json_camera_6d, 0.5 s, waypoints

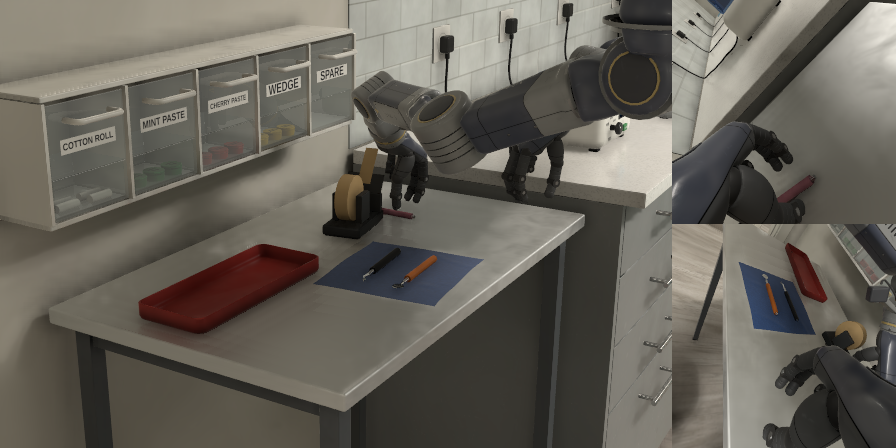R 343 -55 1780, 0 95 31, -92 12 -36, 40, tips 15 19 125, 24 74 125, 6 74 126, -10 40 66, -22 39 60. L 125 -47 1884, -9 92 37, -56 26 -79, 40, tips 15 -19 125, 24 -75 126, 6 -75 126, -10 -40 66, -21 -39 60. Base. Camera 1443, -1 -95 -31
{"right": {"position": [0.343, -0.055, 1.780], "rotation": [0.385, 0.287, -0.877, -0.923, 0.124, -0.364], "gripper": 0.040, "thumb": [0.015, 0.019, 0.125], "index": [0.024, 0.074, 0.125], "middle": [0.006, 0.074, 0.126], "ring": [-0.010, 0.040, 0.066], "little": [-0.022, 0.039, 0.060]}, "left": {"position": [0.125, -0.047, 1.884], "rotation": [0.827, 0.280, -0.488, -0.555, 0.265, -0.788], "gripper": 0.040, "thumb": [0.015, -0.019, 0.125], "index": [0.024, -0.075, 0.126], "middle": [0.006, -0.075, 0.126], "ring": [-0.010, -0.040, 0.066], "little": [-0.021, -0.039, 0.060]}, "base": [0.000, 0.000, 0.000]}

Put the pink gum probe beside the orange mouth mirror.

{"right": {"position": [0.343, -0.055, 1.780], "rotation": [0.385, 0.287, -0.877, -0.923, 0.124, -0.364], "gripper": 0.040, "thumb": [0.015, 0.019, 0.125], "index": [0.024, 0.075, 0.125], "middle": [0.006, 0.074, 0.126], "ring": [-0.010, 0.040, 0.065], "little": [-0.022, 0.039, 0.060]}, "left": {"position": [0.126, -0.029, 1.888], "rotation": [0.827, 0.281, -0.488, -0.555, 0.264, -0.789], "gripper": 0.027, "thumb": [0.015, -0.025, 0.125], "index": [0.024, -0.066, 0.126], "middle": [0.006, -0.068, 0.126], "ring": [-0.010, -0.041, 0.065], "little": [-0.021, -0.039, 0.060]}, "base": [0.000, 0.000, 0.000]}
